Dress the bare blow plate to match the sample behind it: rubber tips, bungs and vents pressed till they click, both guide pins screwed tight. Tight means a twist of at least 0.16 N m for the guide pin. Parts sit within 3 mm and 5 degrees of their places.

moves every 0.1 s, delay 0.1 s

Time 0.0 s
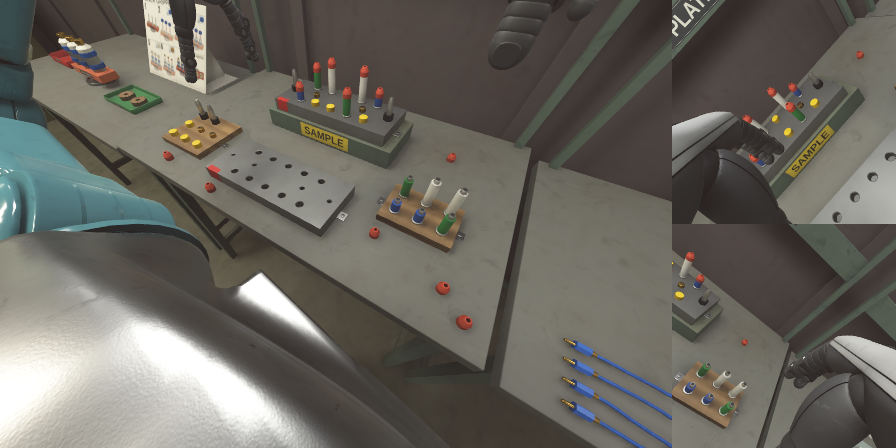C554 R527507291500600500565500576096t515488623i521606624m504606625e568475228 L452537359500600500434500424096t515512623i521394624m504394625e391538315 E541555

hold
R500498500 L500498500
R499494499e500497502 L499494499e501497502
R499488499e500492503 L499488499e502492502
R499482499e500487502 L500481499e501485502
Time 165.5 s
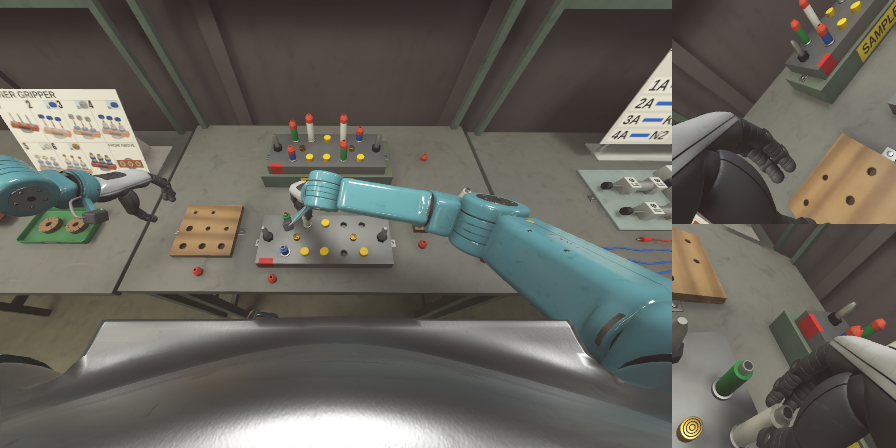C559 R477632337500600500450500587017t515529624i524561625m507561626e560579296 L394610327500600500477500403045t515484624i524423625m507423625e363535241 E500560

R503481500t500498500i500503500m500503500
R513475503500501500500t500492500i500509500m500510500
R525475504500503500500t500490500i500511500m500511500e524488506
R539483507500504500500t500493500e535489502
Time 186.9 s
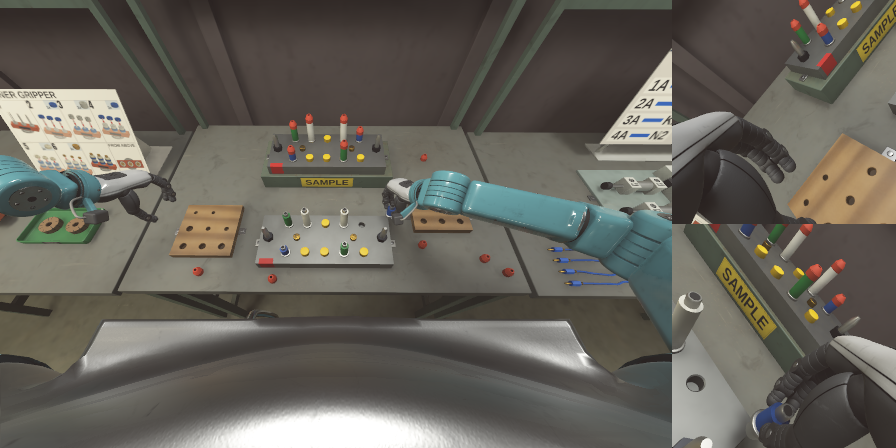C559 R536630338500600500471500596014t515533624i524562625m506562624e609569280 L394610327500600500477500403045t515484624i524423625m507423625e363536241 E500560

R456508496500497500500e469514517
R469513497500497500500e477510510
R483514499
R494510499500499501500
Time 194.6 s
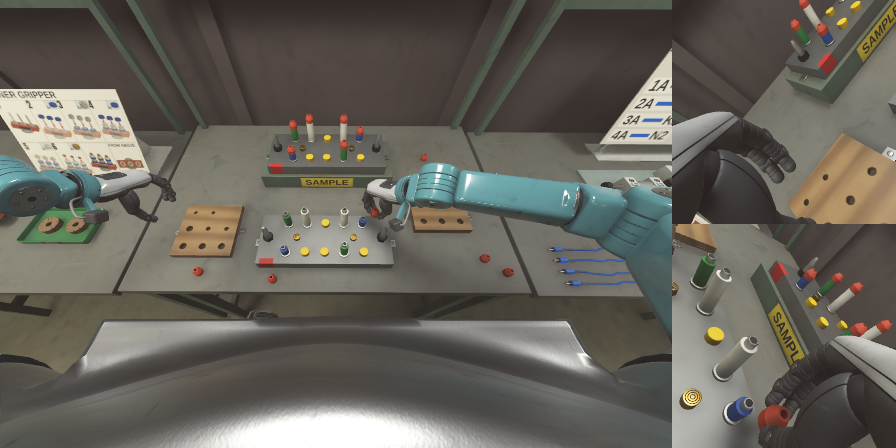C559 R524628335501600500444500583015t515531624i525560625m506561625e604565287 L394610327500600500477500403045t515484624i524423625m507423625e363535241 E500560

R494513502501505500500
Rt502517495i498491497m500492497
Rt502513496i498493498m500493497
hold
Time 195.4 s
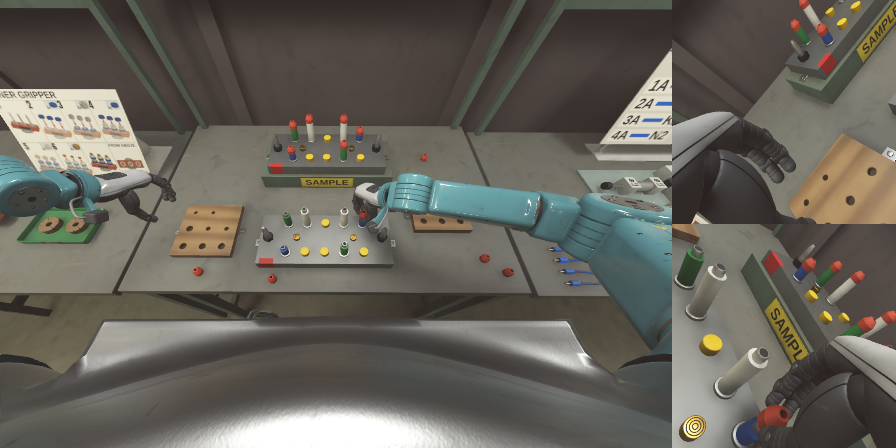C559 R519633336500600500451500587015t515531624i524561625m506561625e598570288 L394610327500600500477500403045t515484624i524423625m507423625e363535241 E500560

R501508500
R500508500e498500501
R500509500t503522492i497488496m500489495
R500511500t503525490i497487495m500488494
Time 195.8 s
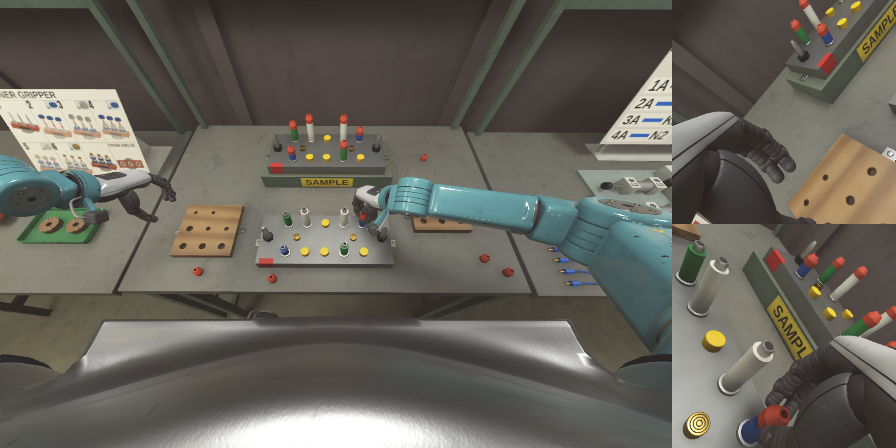C559 R519636336498600500451499587015t515531624i524561625m506561625e598571288 L394610327500600500477500403045t515484624i524423625m507423625e363535241 E500560

R500512500t504528489i497485495m500487494
R501512500t504530488i497485494
R501512499
R501507499
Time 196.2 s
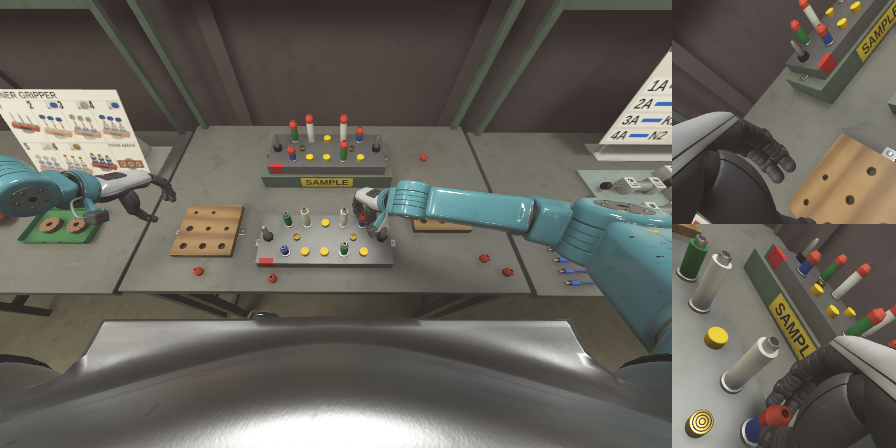C559 R519638337498600500451499587015t515530624i523560625m506560624e598572288 L394610327500600500477500403045t515484624i524423625m507423625e363536241 E500560

R501503499
R501502499
R501502499
hold
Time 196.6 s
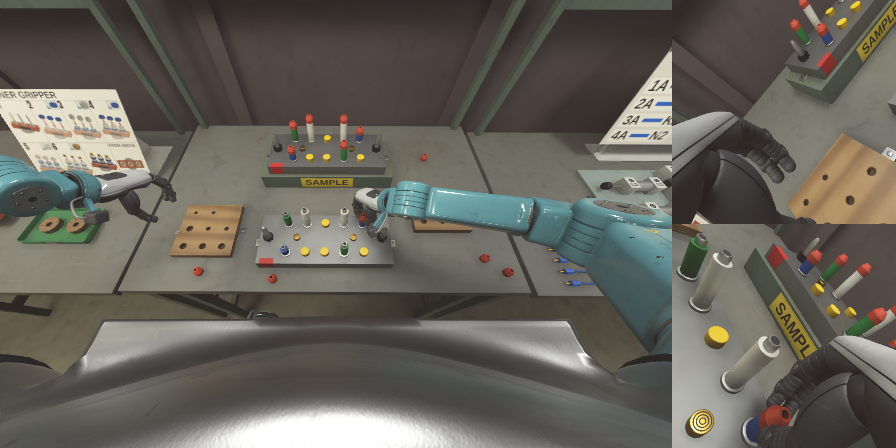C559 R519638336498600500451499587015t515530624i523560625m506560625e598572288 L394610327500600500477500403045t515484624i524423625m507423625e363536241 E500560

hold
R501502500t501516495i499493498m500493497
R501501500t500499500i500499500m500499500
Ri500501500m500501500
R501500499t500499500i500501500m500502500
R500492499t500499500i500502500m500502500
R501481499t500498500i499502500m500503500
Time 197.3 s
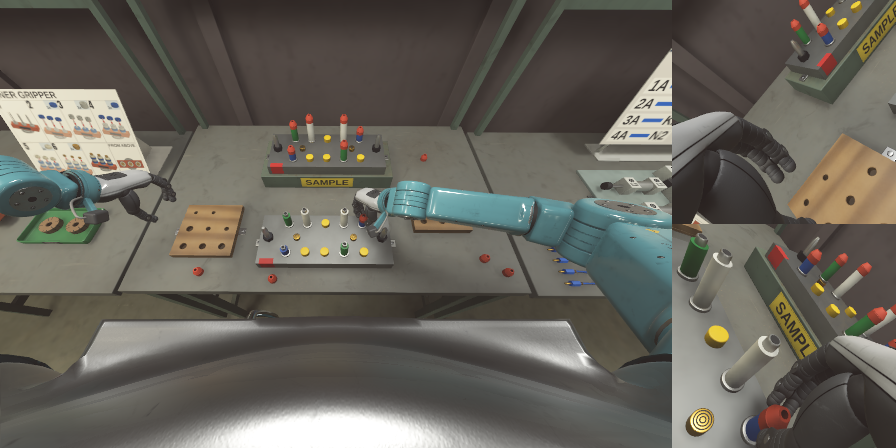C559 R519638336498600499451500587019t515528624i523562625m506563625e598572287 L394610327500600500477500403045t515484624i524423625m507423625e363536241 E500560

R508469498500503500500t500492500i500509500m500509500
R519465494500506500500t500488500i500514500m500514500
R533474489500507500500i501512500
R545488485500508500500e535484476
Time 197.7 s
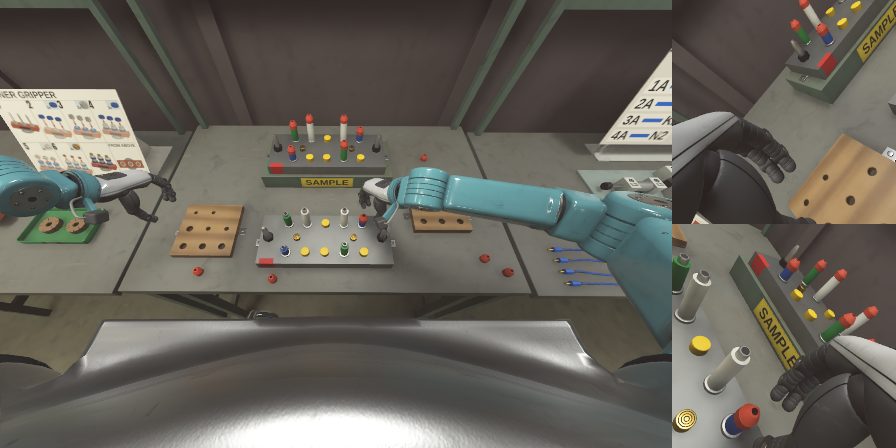C559 R525625334498600500456499590040t515519624i523574626m506574625e603568287 L394610327500600500477500403045t515484624i524423625m507423625e363536241 E500560

R550500482499509500500
R551506482499510499500
R551510483500510499500
R551511483500509500500
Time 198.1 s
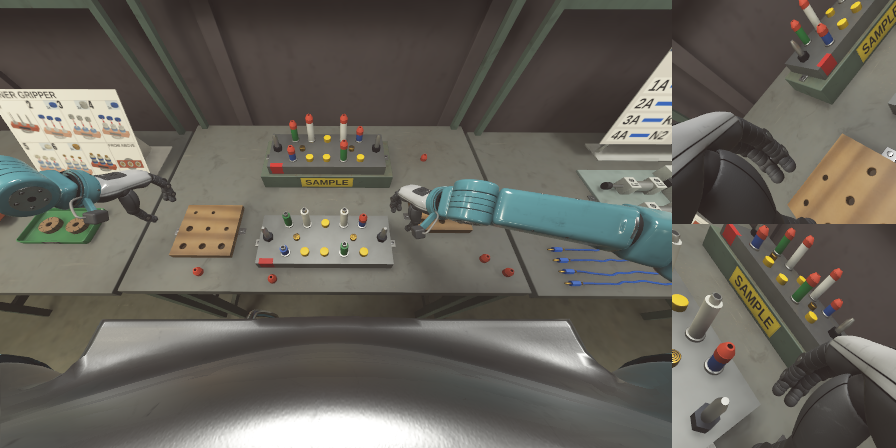C559 R546625327499600500468500595047t515515624i524577625m506577625e617562274 L394610327500600500477500403045t515484624i524423625m507423625e363535241 E500560

R550512482500509500500
R550513483500510499500
R550513483499510499500
R551513483499509499500
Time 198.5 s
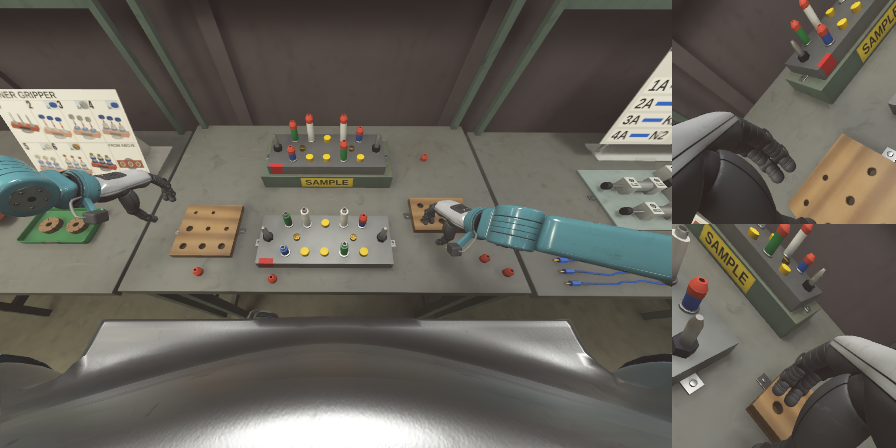C559 R567630320499600500482499598047t515515624i524577625m506577625e627556259 L394610327500600500477500403045t515484624i524423625m507423625e363535241 E500560

R551513483500509500500
R551513482500509500500
R550513482500510500500
R550513483500510499500
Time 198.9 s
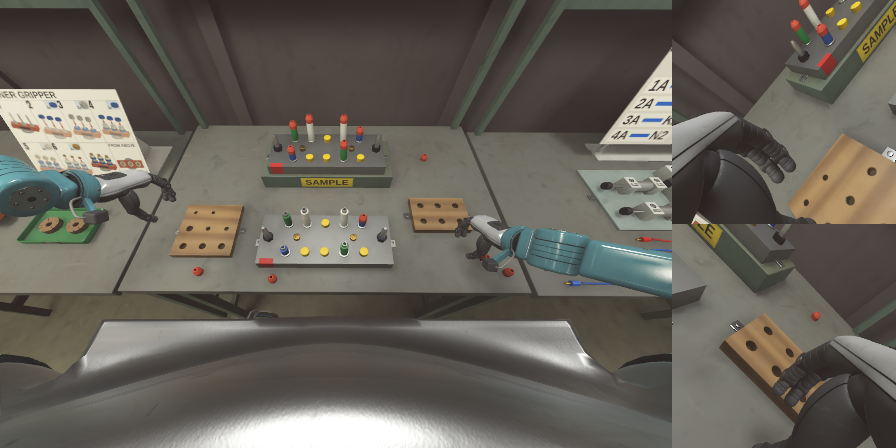C559 R588636312499600500495500600047t515515624i524577625m506577625e633547246 L394610327500600500477500403045t515484624i524423625m507423625e363535241 E500560

R550514483500509499500
R550514483499509499500
R549514483499509500500
R545514485500509500500
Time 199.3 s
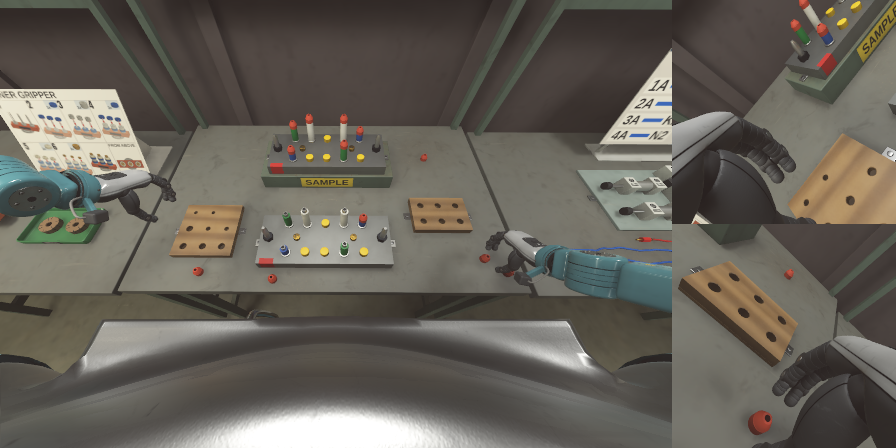C559 R609642305500600500509500600047t515515624i524577625m506577625e634541240 L394610327500600500477500403045t515484624i524423625m507423625e363535241 E500560

R535513488500507500500
R523510491500505499500
R512506496
hold
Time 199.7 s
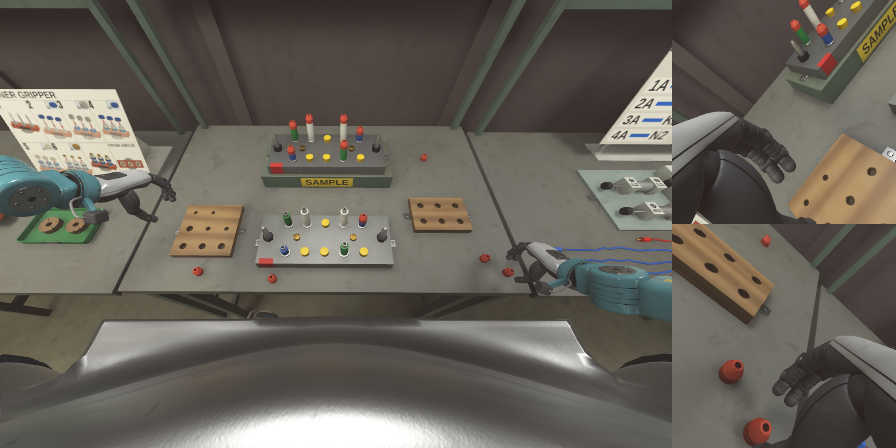C559 R623646300500600500518500598047t515515624i524577625m506577625e634539238 L394610327500600500477500403045t515484624i524423625m507423625e363535241 E500560

hold
hold
R499507500t500506500i500494500m500495500
R499514500t500512500i500489500m500489500
R499516500t500512500i500488500m500488500
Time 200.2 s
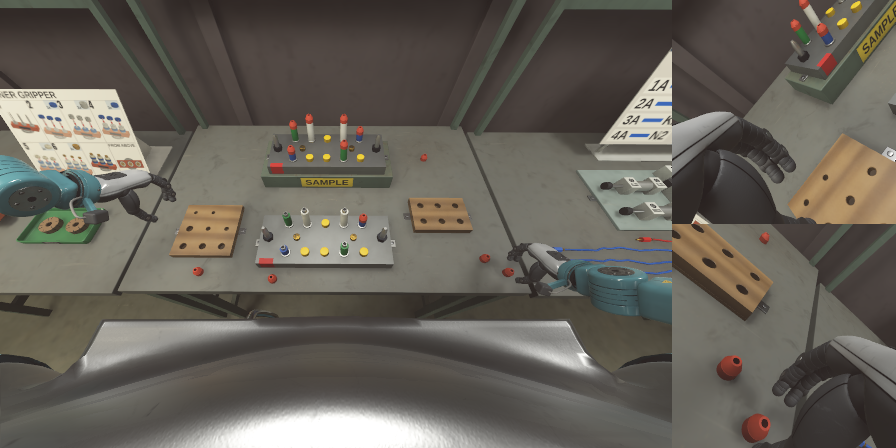C559 R623648300501600500518500598045t515517624i524576625m506576625e634540238 L394610327500600500477500403045t515484624i524423625m507423625e363535241 E500560

R500513500t500511500i500488500m500488500
R500509500t500505500i500494500m500495500
R500506500t500503500i500496500m500496500
Rt500503499i500497499m500499499
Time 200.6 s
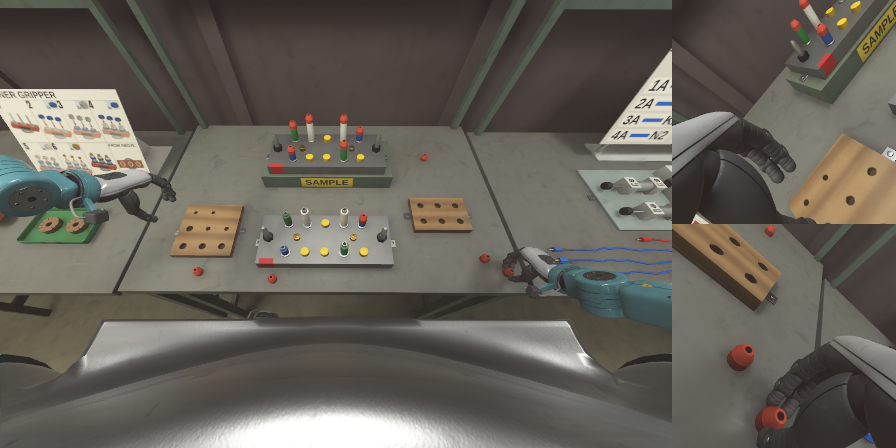C559 R623653300501600500518500598018t515529625i524562626m506563625e634544240 L394610327500600500477500403045t515484624i524423625m507423625e363535241 E500560

Rt501511497i499493498m500495498
Rt502519493i498490496m500491496
Rt502521493i498489496m499491496
Rt502521493i498489496m499490496
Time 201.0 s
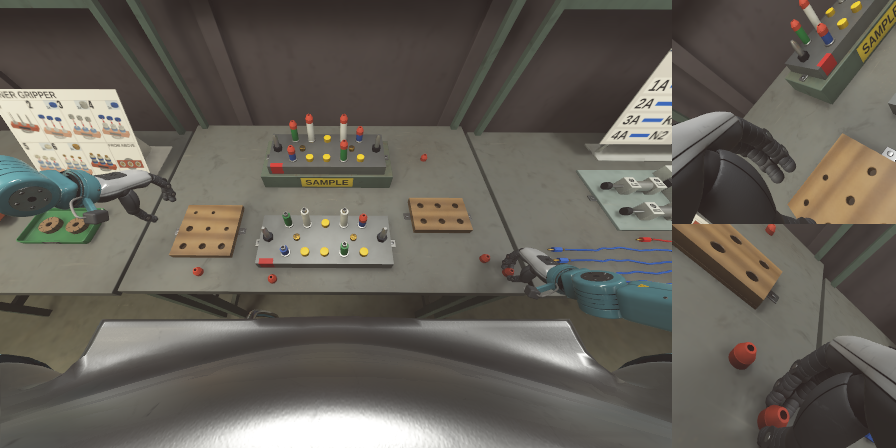C559 R623654300501600500518500598016t515531624i524561625m507562625e634545240 L394610327500600500477500403045t515484624i524423625m507423625e363535241 E500560

hold
hold
hold
R500498500
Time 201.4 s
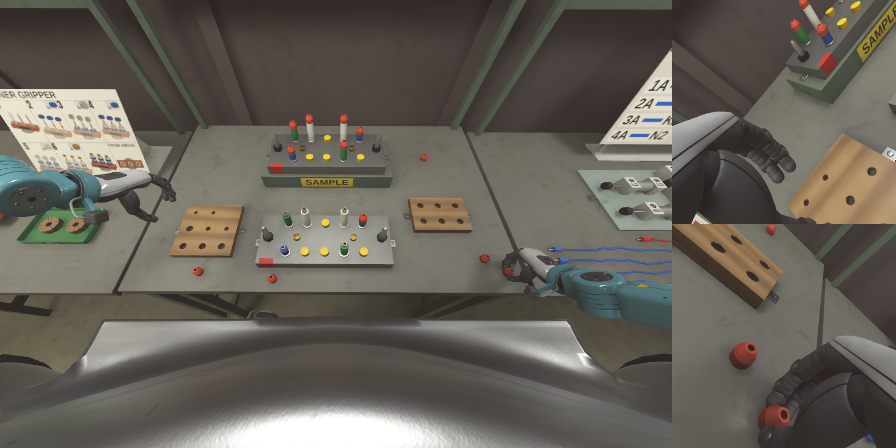C559 R623654300501600500518500598015t515531624i524561625m506561625e634545240 L394610327500600500477500403045t515484624i524423625m507423625e363535241 E500560

R500495500
R496487501500499501500
R488480501500497501500
R474477503500494500500
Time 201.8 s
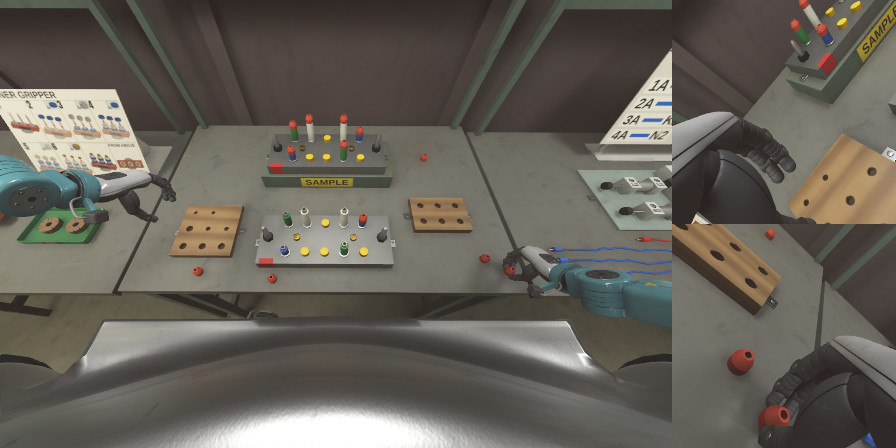C559 R621650301500600500517500599015t515531624i524561625m506561625e634543240 L394610327500600500477500403045t515484624i524423625m507423625e363535241 E500560

R460479505500492500500
R451484506500491500500
R448488505500491500500
R447490505500491500500
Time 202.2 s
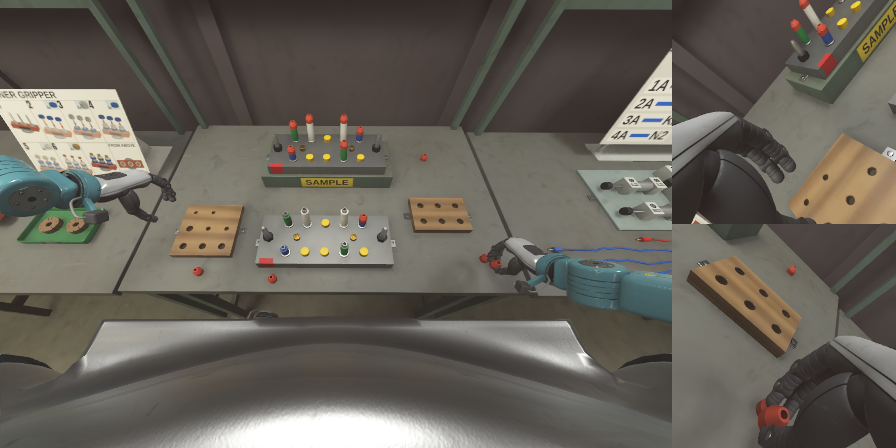C559 R604642302500600500505500600015t515531624i524561625m506561625e634540239 L394610327500600500477500403045t515484624i524423625m507423625e363535241 E500560

R447490506500491500500
R446491506500491501500e495518518
R446491506500491501500e494518522
R446491506500491500500
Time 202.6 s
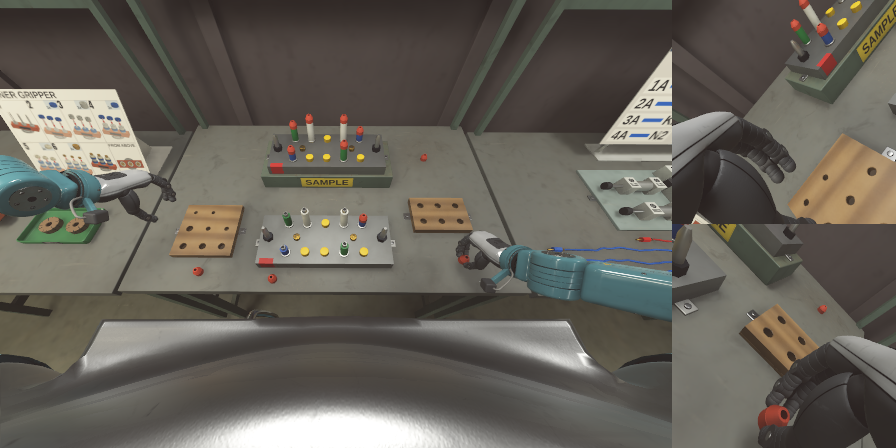C559 R582638305500600500492500600015t515531624i524561625m506561625e633547244 L394610327500600500477500403045t515484624i524423625m507423625e363536241 E500560

R446491505500491500500
R447491505500491500500
R447491505500492500500
R446491506500492500500
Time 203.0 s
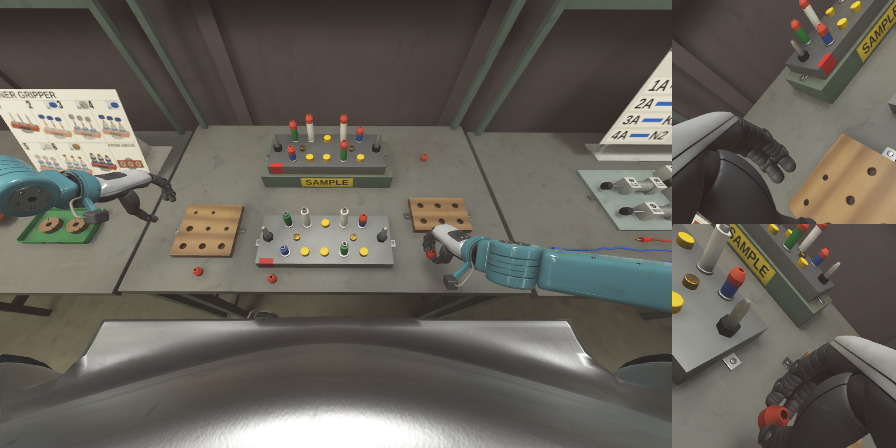C559 R559635307500600500480500598015t515531624i524561625m506561625e628557255 L394610327500600500477500403045t515484624i524423625m507423625e363536241 E500560

R446490506500491501500e474524534
R446490505500491501500e471521536
R447491505500491500500e466519536
R447491506500491500500e463518534
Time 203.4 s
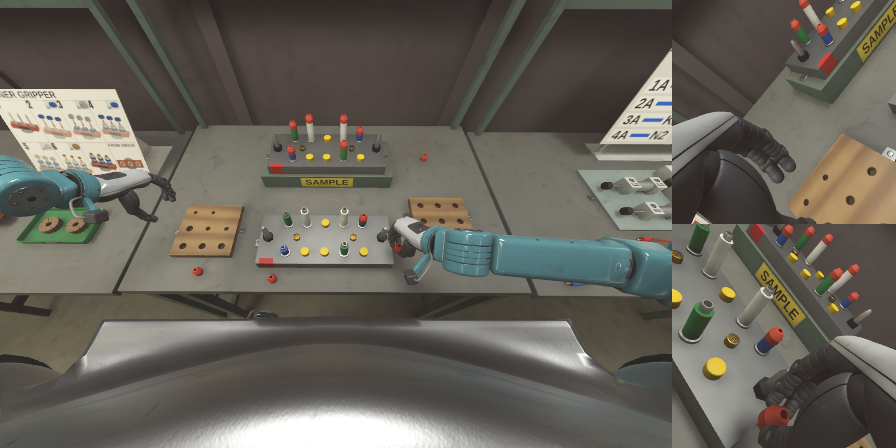C559 R536630309500600500467500595015t515531624i524561625m506561625e617567269 L394610327500600500477500403045t515484624i524423625m507423625e363535241 E500560

R447491506500491500500e460515532
R448492505500492500500e459513530
R451493505500492500500e460510526
R462497504500493501500e468507518
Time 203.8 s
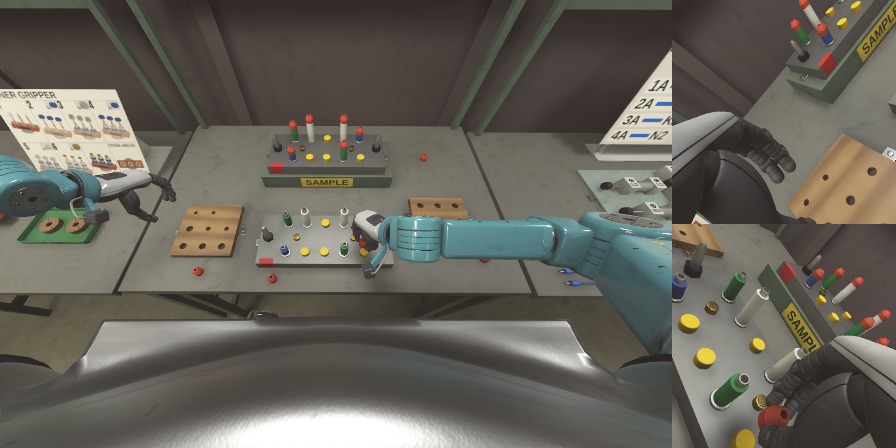C559 R514627312500600500456501590015t515531624i524561625m506561625e601574283 L394610327500600500477500403045t515484624i524423625m507423625e363535241 E500560

R474500503500496501500e479504511
R488502501
R496501500501499500500
hold
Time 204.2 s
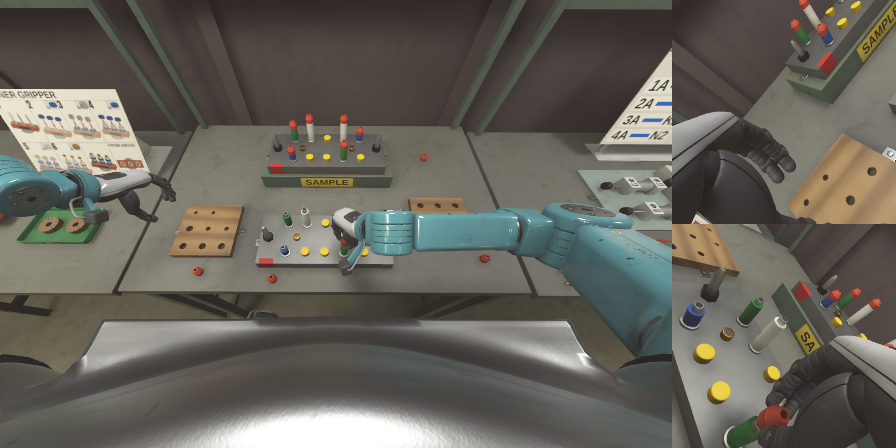C559 R505627313500600499451500587015t515531624i524561625m506561625e591576289 L394610327500600500477500403045t515484624i524423625m507423625e363535241 E500560

hold
hold
R500504500t504528489i497484495m500487495
R500507500t504529488i497484494m500486494
R500509500t504530487i497483493m500485493
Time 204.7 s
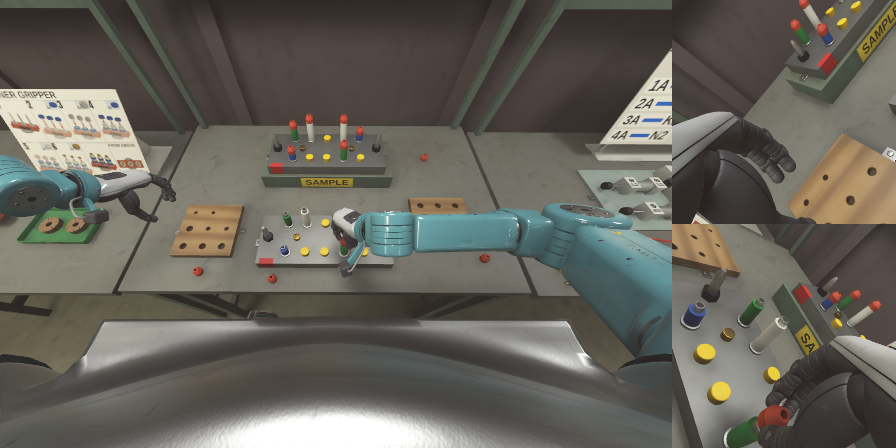C559 R505628313500600500451500587015t515531624i524561625m506561625e591577289 L394610327500600500477500403045t515484624i524423625m507423625e363535241 E500560

R500508500m499485493
R500508500
R500510500
R501512500499500500500
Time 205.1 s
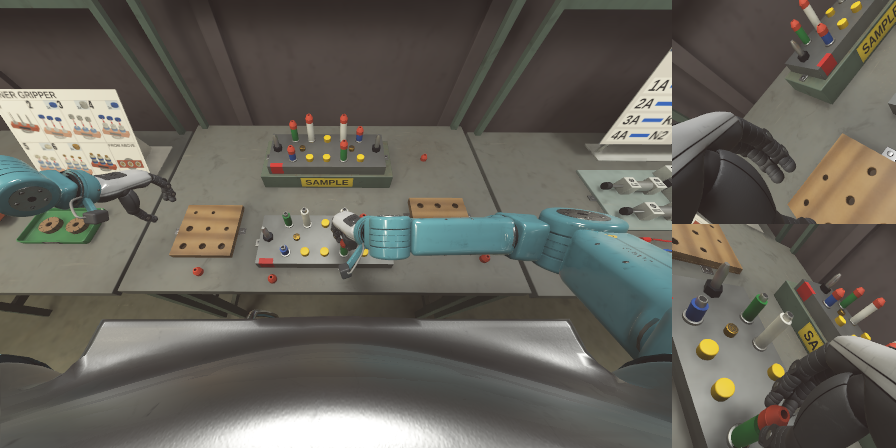C559 R505630313500600500451500587014t514531624i525560625m506561625e591578288 L394610327500600500477500403045t515484624i524423625m507423625e363535241 E500560

R501512500
R501512500
hold
R501505499
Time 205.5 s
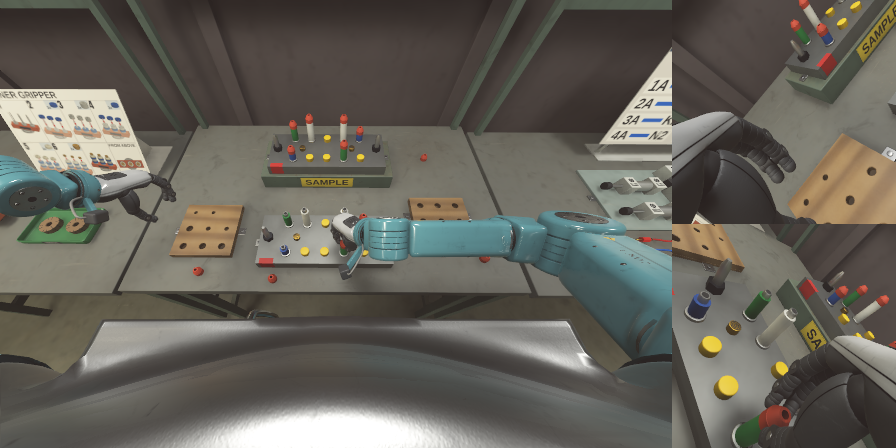C559 R505633313499600500450499587014t514530624i525559625m506560624e591579287 L394610327500600500477500403045t515484624i524423625m507423625e363536241 E500560

R501502499
hold
Rt506532486i496486494m499487494
R501502499
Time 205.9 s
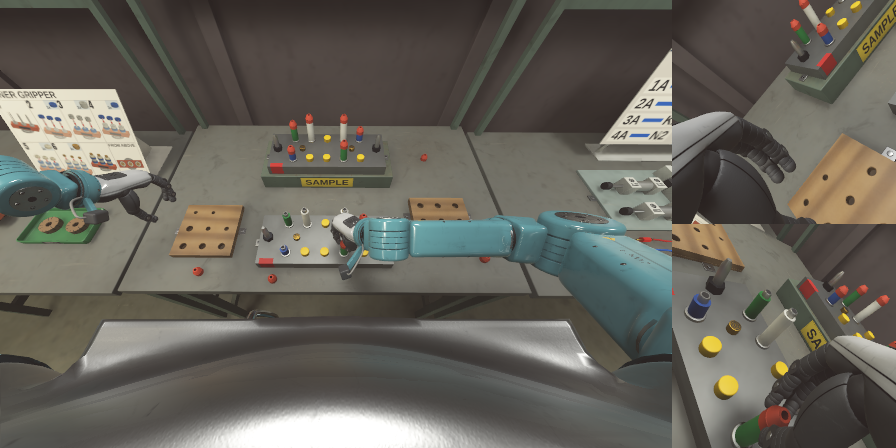C559 R505632313500600500451500587014t514530624i525559625m506560624e591579287 L394610327500600500477500403045t515484624i524423625m507423625e363536241 E500560

hold
hold
hold
R501502500t502516495i499492497m501493497
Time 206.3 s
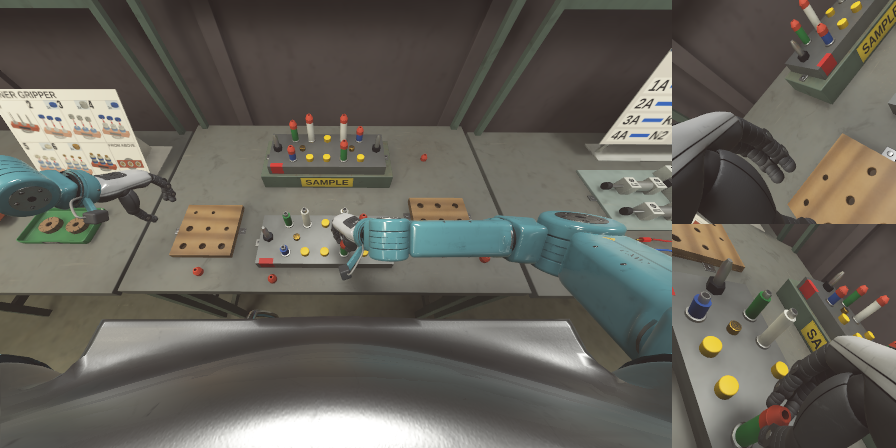C559 R505632313500600500450500587014t515531624i523560625m505560624e591579287 L394610327500600500477500403045t515484624i524423625m507423625e363535241 E500560

R501501500t499500500i500499500m500499500
Rt500499500i500501500m500501500
R501500500t500499500i500502500m499502500
R501492500t500499500i500502500m500502500
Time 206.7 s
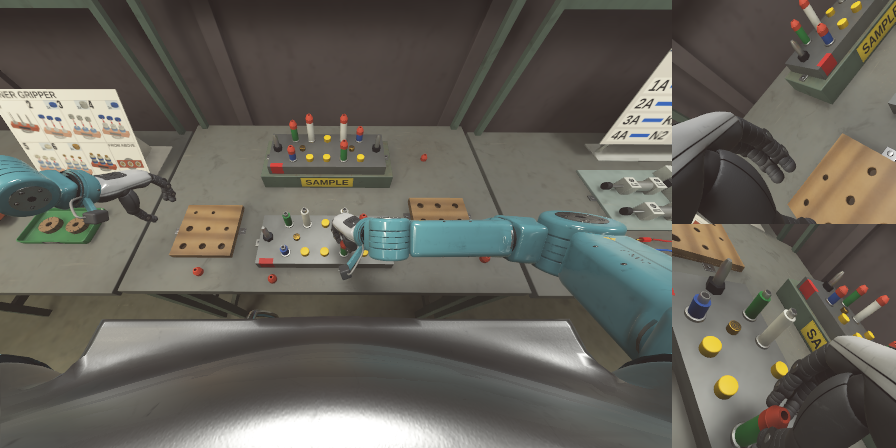C559 R505632313500600500451500587018t515528624i524562625m505562625e591579287 L394610327500600500477500403045t515484624i524423625m507423625e363535241 E500560

R503481500500501500500t500498500i500502500m500503500
R515475500500503500500t500492500i500509500m500509500
R529476500500505500500t500488500i500514500m501514500e526483496
R544488500500506500500e538482486
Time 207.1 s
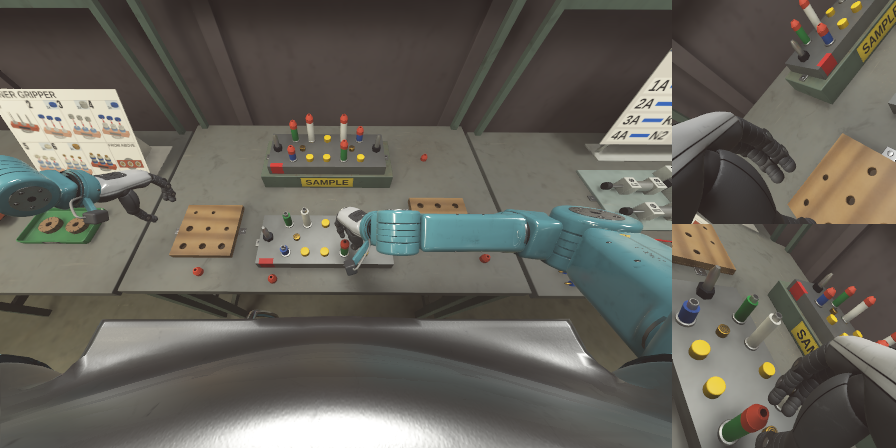C559 R509625313500600500453500588030t515524624i524568625m505569625e593576287 L394610327500600500477500403045t515484624i524423625m507423625e363535241 E500560

R553501499500507500500e543484474
R556508499500508500500e544484467
R555511499500508500500i500501500e540482465
R555514499500508500500
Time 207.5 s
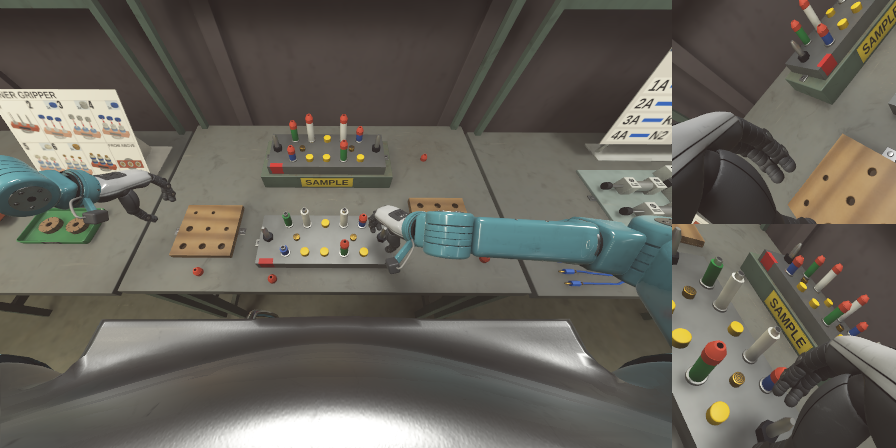C559 R531625313499600500463500593046t515516624i524577625m506577625e610569278 L394610327500600500477500403045t515484624i524423625m507423625e363535241 E500560

R555515499499508499500
R555514499500508499500
R555514499500508500500
R555514499500508500500
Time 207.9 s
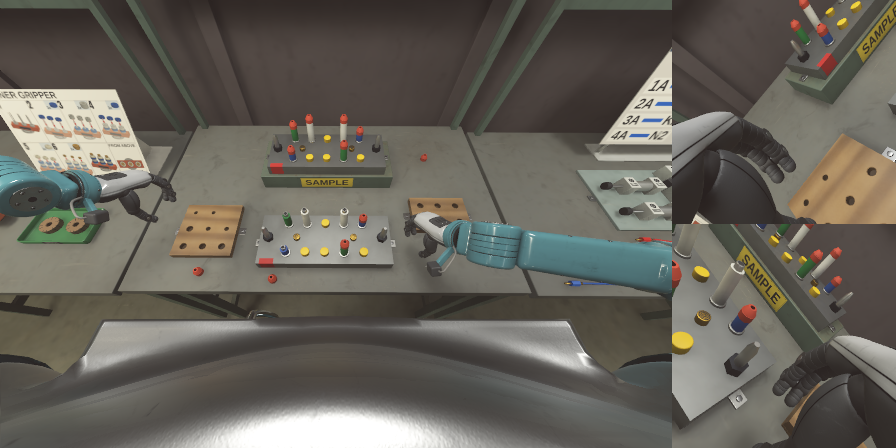C559 R554631312500600500474500596047t515516624i524578625m506577625e624561263 L394610327500600500477500403045t515484624i524423625m507423625e363536241 E500560

R555515499500508500500
R555515499500508500500
R555514499500508500500
R555514499500508500500
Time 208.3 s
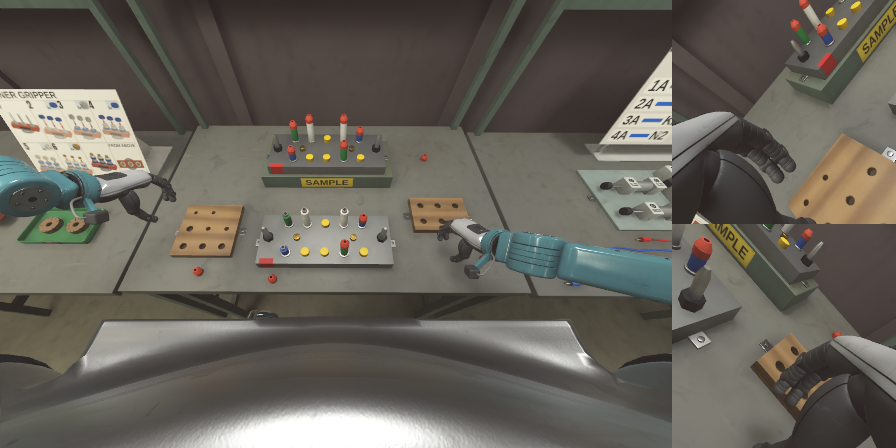C559 R577637312500600500485500599047t515516624i524578625m506577625e631552250 L394610327500600500477500403045t515484624i524423625m507423625e363536241 E500560

R555515499500508500500
R553516499500507499500
R550516499500507499500
R539514499500506500500
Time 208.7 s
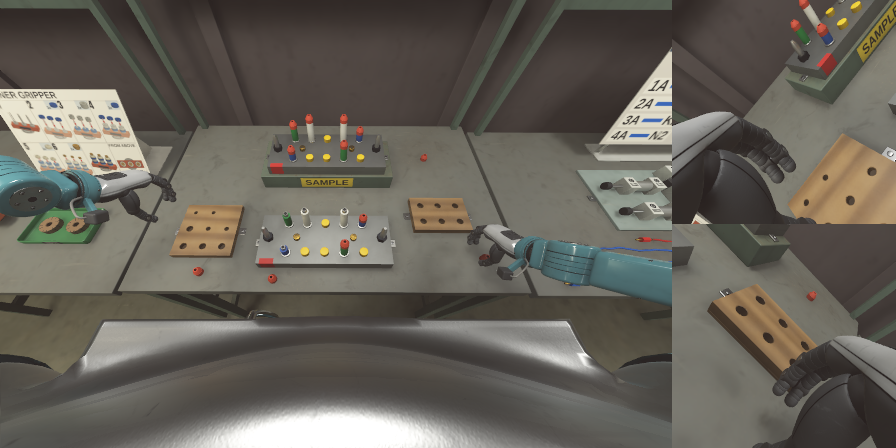C559 R600643311500600500496500600047t515516624i524578625m506577625e633546244 L394610327500600500477500403045t515484624i524423625m507423625e363536241 E500560

R526511500500504500500
R513506500
hold
hold
